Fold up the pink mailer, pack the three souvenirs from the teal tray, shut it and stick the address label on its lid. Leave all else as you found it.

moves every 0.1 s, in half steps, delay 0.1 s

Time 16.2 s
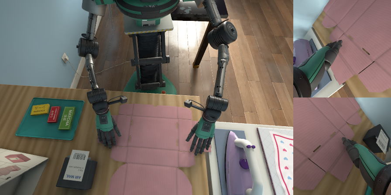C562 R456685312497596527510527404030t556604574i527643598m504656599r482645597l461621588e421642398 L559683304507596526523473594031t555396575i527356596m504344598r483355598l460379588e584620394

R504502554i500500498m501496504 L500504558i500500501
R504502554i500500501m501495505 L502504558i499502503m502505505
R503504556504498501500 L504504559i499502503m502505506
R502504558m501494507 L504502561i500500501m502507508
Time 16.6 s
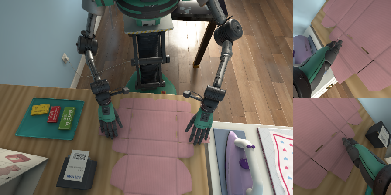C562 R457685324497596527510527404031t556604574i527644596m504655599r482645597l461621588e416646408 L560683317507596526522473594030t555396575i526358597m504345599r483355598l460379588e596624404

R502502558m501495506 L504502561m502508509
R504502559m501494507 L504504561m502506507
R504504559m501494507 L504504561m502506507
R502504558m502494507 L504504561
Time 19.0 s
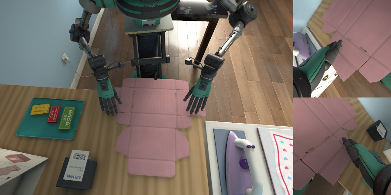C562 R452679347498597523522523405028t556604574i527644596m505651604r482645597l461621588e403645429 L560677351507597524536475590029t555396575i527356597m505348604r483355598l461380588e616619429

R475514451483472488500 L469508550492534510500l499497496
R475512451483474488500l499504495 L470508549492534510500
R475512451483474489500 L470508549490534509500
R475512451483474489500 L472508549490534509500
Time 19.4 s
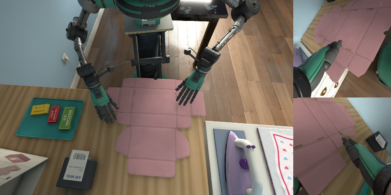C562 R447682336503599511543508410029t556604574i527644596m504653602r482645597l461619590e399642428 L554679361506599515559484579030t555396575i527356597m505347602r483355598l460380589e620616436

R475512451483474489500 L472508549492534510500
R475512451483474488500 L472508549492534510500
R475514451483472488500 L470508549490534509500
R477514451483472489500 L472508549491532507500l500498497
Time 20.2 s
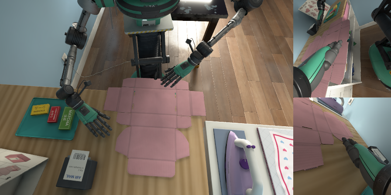C562 R437688314520598491573479435029t556604574i527644596m504653602r482645597l461621588e402641416 L541682382497600500591503541030t555396575i527356597m505347602r483355598l461380588e623611445

R477516451484474490500 L490540516
R482524455484476492500 L498546506499504502500
R499542468488484493500 L500542500
R518556481493490495500 L502534501
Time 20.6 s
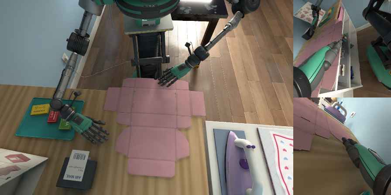C562 R434692303530594484582466453029t556604574i527644596m504653602r482645597l461621588e410638401 L539691384495600499594505535030t555396575i527356597m505346602r483355598l461380588e622615445

R541542492 L500532500
R562518495 L501532498
R571508498 L501520498
R572504496 L500506500
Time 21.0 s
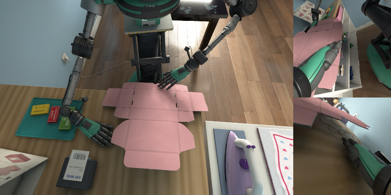C562 R444699301532593483582464456029t556604574i527644596m504653602r482645597l461621588e418637394 L539698384495600498594506535030t555396575i527356597m505346602r483354596l461380588e621618445

R572504496 Lr499501502
R572504494
R573506497 Lr498502502
R569504497
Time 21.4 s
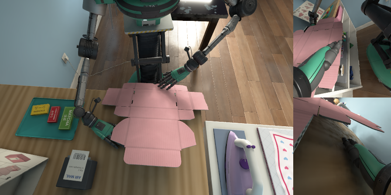C562 R460700300531594483582465456029t556604574i527644596m504653602r482645597l461621588e423641396 L539698384495600498594506535030t555396575i527356597m505346602r483354597l461380588e620618445

R541502498 Lr498501501
R513500498 Lr498502502
hold
Lr497502502
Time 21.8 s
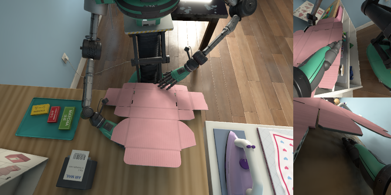C562 R467701300531594483582465456029t556604574i527644596m504653602r482645597l461621588e427642395 L539698384495600498594506534030t555396575i527356597m505346602r483354597l461379588e620618445

L500498500501498498500
L498482499r497502502
L496466499499494502500
L487468502498486506500
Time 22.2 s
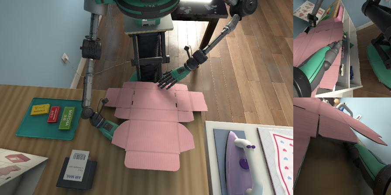C562 R467701300531593483582464456029t556604574i527644596m504653602r482645597l461621588e427642395 L539695384495600498593506535030t555396575i527356597m505346602r482355598l461379588e621618445

L477482505496478511500r500501500
L470490506493472514500r502499499
L467494503490472516500
L470494483493478514500e490520509
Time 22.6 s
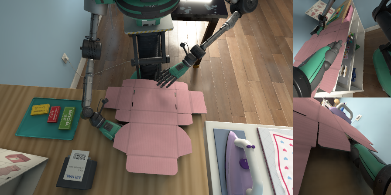C562 R467701300531593483582464456029t556604574i527644596m504653602r482645597l461621588e427642395 L534691384487599492585515550030t555396575i527356597m505346602r481356598l461379588e622616448

L479494458495484509500e484528490
L489492426497490503500
L492492406499496502500
L494492400
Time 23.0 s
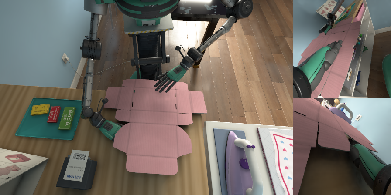C562 R467701300531593483582464456029t556604574i527644596m504653602r482645597l461621588e427642395 L530690373483598487578522558030t555396575i527356597m505346602r482355597l461379588e618622447

L494498411
L497514437
L498530465
L500536487
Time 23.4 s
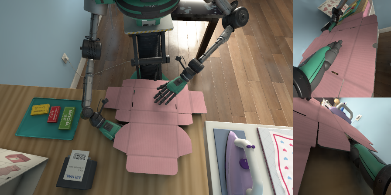C562 R467701300531593483582464456029t556604574i527644596m504653602r482645597l461621588e427642395 L528691356482598488578522558030t555396575i527356597m505346602r482355597l461379588e613628435

L501534496
L502524501
Li500499499m499503503
Ri499500500 Li500499499m499504504r500502503
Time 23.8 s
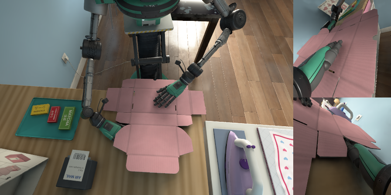C562 R467701300531593483582464456029t556604574i527644596m504653602r482645597l461621588e427642395 L528696355481597486578524558032t555396575i527356596m505344599r482354595l461379588e611630434

Lm499504505
L501508503i500500499m499503504r500503504
Ri500499501 L501510503m498504505r500502502l500500499
L501512503i500501500m498505506
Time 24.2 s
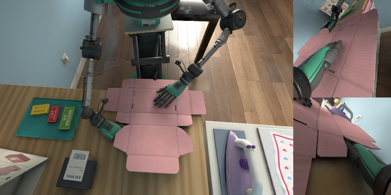C562 R467701300531593483582464456029t556604574i526644597m504653602r482645597l461621588e427642395 L528696355480597485578525558032t555396575i527356596m505344598r482353595l460379587e611630434

L501514503m498506507r500503503l500500499
L501516503i500501501r500504504l500498497
Li500500499m498507508r500504504l499497495
L503514503i500501500r500503504l499496495
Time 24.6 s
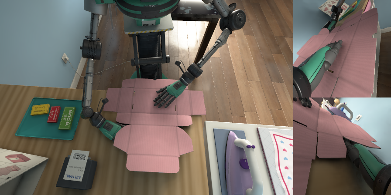C562 R467701300531593483582464456029t556604574i526643597m504653602r482645597l461621588e427642395 L528697354480597484578526557031t555396575i527357597m504345600r482355597l461380589e610630434

Ri501501499 L505516504r500504505l499497496
Li500499498m499507508r500503504
Li500499498
Li500499498
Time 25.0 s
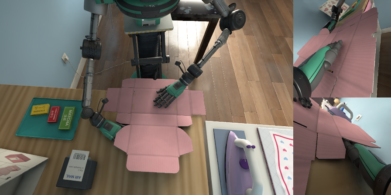C562 R467701300531593483582464456029t556604574i527644597m504653602r482645597l461621588e427642395 L528697354479597484578526557030t555396575i527356597m504345600r482355597l460379588e610630434

Li500499497m499508508
Li500499497
R500494500500498500500 Li500498495m498508509
R501472503500494500500i499500500 L502516505i500497494
R504450506500486500500 Li500497494m498509509r501503503
R505440508500476500500 L502516505i501496493m499509509r501503503
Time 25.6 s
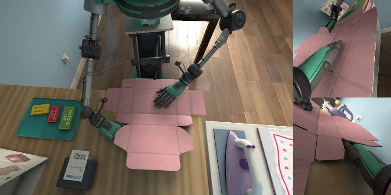C562 R467697301532593484584464459029t555604575i527644597m504653602r482645597l461621588e426642396 L528697354479597484578526557031t555396575i526355595m504345600r482355597l460379588e610631434

R509442512500468500500
R510444519502468501500 L504518506i501499498m500510511r501504504
R509450529502470501500t502500498 Li500500501r501504504
R507456541503478499500t503500498 Lm499511512r501504505
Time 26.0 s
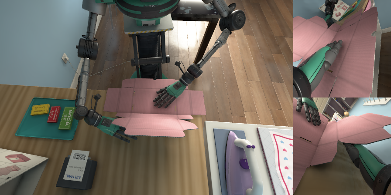C562 R469686304533594491591465478029t553604576i526644597m504653602r482645597l461621588e424638392 L528698354479596484578527557032t555396575i527354595m505344599r482354596l460379588e610631434

R505462551501488498500 L502516505i500502502m499512513
R504472561 L502518505i500502502m499513513r501505506
R505482563t506499498e461520556 Li500502502
R502492565 Li500502502m498513513
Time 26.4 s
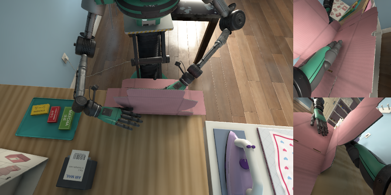C562 R471678318534594493592465485029t553605574i526644597m504653602r482645597l461621588e416642402 L528698354479596483577527557031t555396575i527355595m505345600r483355597l460379588e610631434

R502502565t506498499
R504512561 Lm498513513
R505518557 Li500502502
R501522549 Lm499514514r500505505
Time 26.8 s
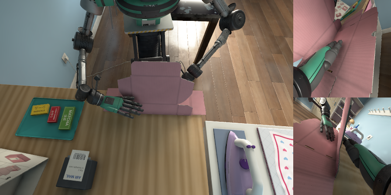C562 R471679330535594494592465485029t556604574i526644597m504653602r482645597l461621588e411645411 L528698354478596483577528557031t555396575i527356596m504345600r482355597l460379588e610631434

R501524543500498500500
R503524533 Li499502503
R502522524 Li499502503m499514514
R501522522t503499501 Lm499515514
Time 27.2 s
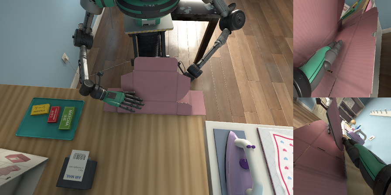C562 R472684339535593494592464485029t556604573i526644597m504653602r482645597l461621588e408647421 L528697354478596483577528557030t555396575i527356597m504346601r482356598l460379588e610631434

R501520520t503499501 Lr501504504
Rt505497502 Li500502502
R503504497 Lr501504504
R501484468 Lm499515514r501504505
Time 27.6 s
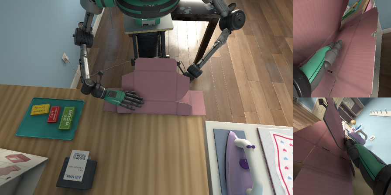C562 R472686341536593495592464484027t551606573i526644597m504653602r482645597l461621588e408647423 L527697354478596483577528557030t555396575i526357597m504346601r482356598l460379587e610631434

R499466438t508495503
R496462418t506496503 Lr501504504
R496470411 Lr501504504l500501500
R496488411t501499501 Lr501503503
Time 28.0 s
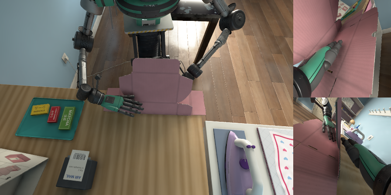C562 R471679326535593495592465485032t560601576i526644597m504653602r482645597l461621588e413644409 L527697354478596483577528557030t555396575i527357597m504346601r482356598l460379588e610631434

R494504411t501499500
R487520417500504500500t500500499 Ll499496495
R480530427500508500500t497502499
R461532448499512502500t496503499 Li500501501m499515515
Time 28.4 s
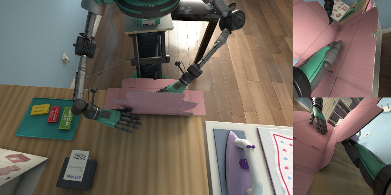C562 R468682308535593494592464483032t560601575i526644597m504653602r482645597l461621588e421638393 L528697354478596483577528557030t555396575i527357597m504346601r482356598l460380589e610631434

R439526468497514501500
R421512484498510499500l500499500 Lr501502503
R412500496500506500500 Lm498514514
R408492501499504502500 Li500501502m499514513
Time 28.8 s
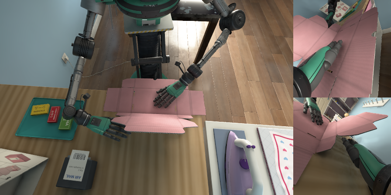C562 R455685304535593491590464477030t556604575i526644597m504653602r482645597l461620589e420635391 L528697354478596483577528557030t555396575i527357597m504346601r482355598l460379588e610631434

R410490502l499504495 Lr501502502
R410488502500502500500
R416490504 Li500501501m499516515
R446494502 Li500502502r501503503
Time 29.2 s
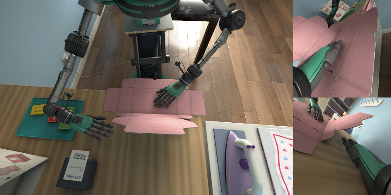C562 R434683305534593490590464475030t556604575i526644597m504653602r482645597l461620589e412630391 L528697354478596483577528557031t555396575i527356597m504346601r483355597l460379588e610631434

hold
Li500501501m499517515
hold
hold
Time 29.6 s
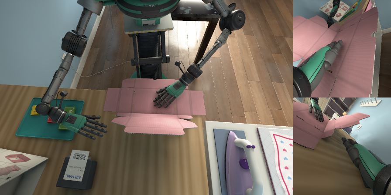C562 R431682305534594490590465475030t556604575i526644597m504653602r482645597l461620588e412629390 L528697354478596483577528557030t555396575i527356597m504346601r483355597l460379588e610631434

Li500502501m499517516r500503503
R501502498 Ll500501500
hold
R501502496
Li500500501l499496495
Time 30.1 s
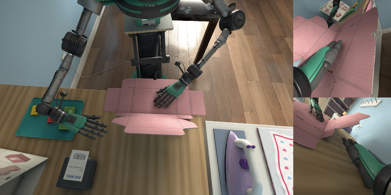C562 R431682305534594490590465475030t556604575i526644597m504653602r482645597l461620588e412629390 L527697354478596483577528557030t555396575i527357596m504346601r482356598l461381590e610631434

hold
Li500501502l499496494
Ll500497496
R501498515 L506510506m499518516
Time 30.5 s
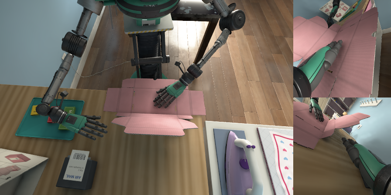C562 R431682305534594490590465475030t556604575i526644597m504653602r482645597l461620588e412629389 L528697354478596483577528557030t555396575i527357597m504346601r482356598l460379588e610631434

R501490545501500503500 L506490506
R504480565502502507500 L504468506r501502503
R509470565505502515500e447520581 L505448504i500500499r500499500
R514464554509502522500 L503438503506498494500i500499499m500510508r500498498
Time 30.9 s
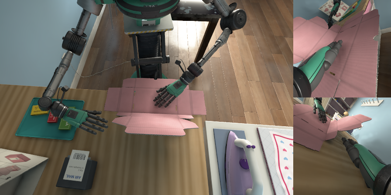C562 R432680312531595491591467474030t556604575i526644597m504653602r482645597l461620588e406635401 L528694355480597485578525557025t555396575i527358598m503355610r483358600l461379588e611629434

R519462543509502527500 L497446501514488490500m500496497r500498497
R519464537511502529500 L496460501522480487500i500499499m501488491
R517464536510502531500 L494466500524478485500m501488490
R516464538510504531500 L496466499524478485500m501491492
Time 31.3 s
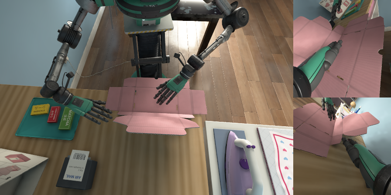C562 R434673323512599496595487471030t556604575i526644597m504653602r482645597l461620588e397633410 L528683356487599493574514565024t555396575i527357597m504357613r483356598l461379588e612628433

R519464537512504532500 L496466501524476485500m500494494
R519464537512502532500 L496466501523476485500m500496495
R518464534512502532500 L496468501523476483500
R514470531509502527500 L496468501525478484500m500500499
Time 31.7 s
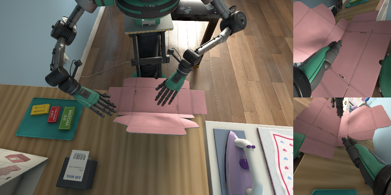C562 R438665332485599505594516469030t556604575i526644597m504653602r482645597l461620588e392627410 L528675356499599512560491580029t555396575i527356597m504348604r483355597l461379588e607629424

R508482518505502515500 L495468502524478485500m500501500
L495468502523478485500m500501500
L496468501523478485500m500496495
R500500500500500500500 L496468501524478485500
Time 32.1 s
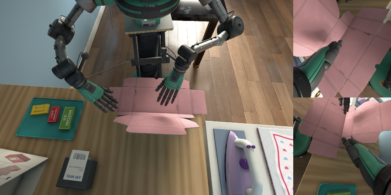C562 R439661336475596509591526468030t556604575i526644597m504653602r482645597l461620588e392626409 L527669357505596527546473585027t555396575i527356597m504352609r483355597l461379588e602629417

L497468501524476485500
L498468499523476485500
L497470501523478485500e469482457
L497472501522482487500m500501500e478476462
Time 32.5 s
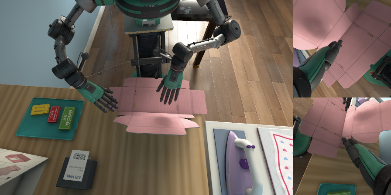C562 R439661336475596509591527468030t556604575i526644597m504653602r482645597l461620588e392626409 L527661358509588547524452585028t555396575i527356597m504350606r483355597l461379588e594627405

L498484499512490491500m500497496e487484476
Lm500496495
L500500500500500500500l500501500
hold
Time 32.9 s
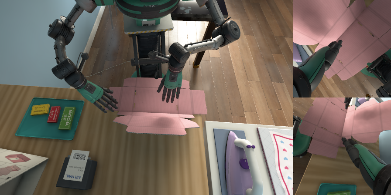C562 R439661336475596509591527469030t556604575i526644597m504653602r482645597l461620588e392626409 L526658359510583554516445582028t555396575i527356597m504351607r483355597l461379588e592625402

hold
Ll499496495
R499498502
hold
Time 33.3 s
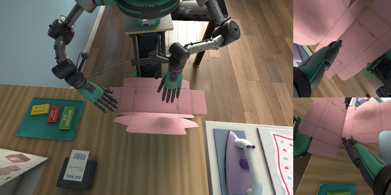C562 R439661336475596509591526468030t556604575i526644597m504653602r482645597l461620588e391626409 L526658358510584554516445582028t555396575i527356597m504350606r483355597l461380589e592625402

hold
hold
B497504493
B492512477
B485522459
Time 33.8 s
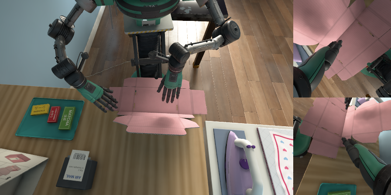C562 R437662337475596509591526467030t556604575i526644597m504653602r482645597l461620588e392626414 L525658358511583554517445582028t555396575i527356597m504350606r483355597l461379588e592625401

B481529447
B480530445
B483526452
B488517467
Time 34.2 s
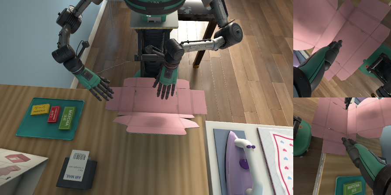C562 R433661355476596512585526455030t556604575i526644597m504653602r482645597l461620588e397626434 L523658365518584552528445579028t555396575i527356597m504350606r483355597l461379588e594625398

B495507486
hold
hold
Lm500501500
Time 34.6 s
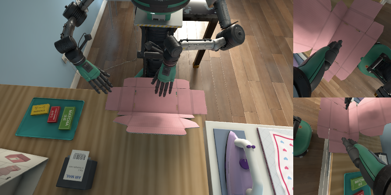C562 R431661363477596513583526450030t556604575i526644597m504653602r482645597l461620588e400626444 L522658367521584551533445577028t555396575i527356597m504350606r483355597l461379588e595625396

L503498503m500497496
Lm500496495
hold
hold
